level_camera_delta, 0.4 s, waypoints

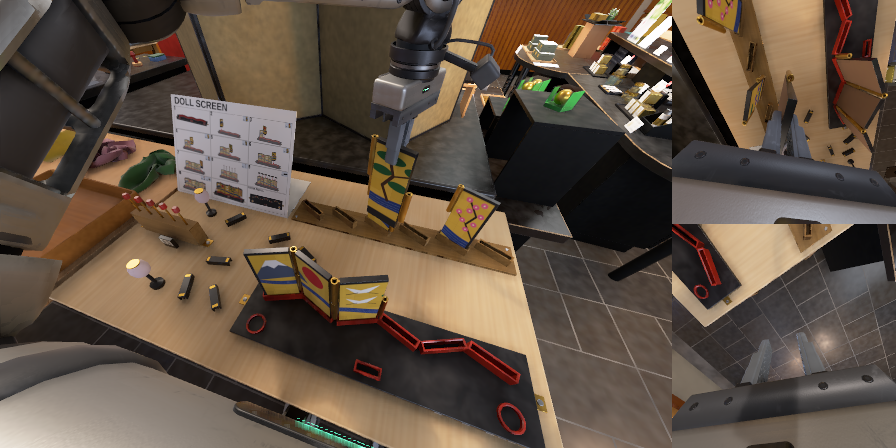R 510 245 138, 0 100 0, 59 0 81, 36. L 102 208 349, 0 100 0, -69 0 -73, 9. Base. Head 16 48. Camera 507, 0 74 67, 100 0 0

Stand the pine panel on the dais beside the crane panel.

R500500500 L542472349500495500491 B500500500
